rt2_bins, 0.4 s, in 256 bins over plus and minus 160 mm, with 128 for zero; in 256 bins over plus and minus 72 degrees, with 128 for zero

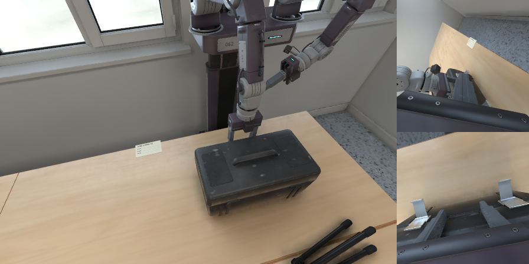R 456 -153 138, 1 0 -100, 2 100 0, 78. L 320 -16 277, 13 -90 -42, -24 39 -89, 0. Camera 885 -412 736, -65 13 -74, 24 97 -4

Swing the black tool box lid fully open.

0 128 128 128 127 128 128 106 128 128 128 128 128 128 255
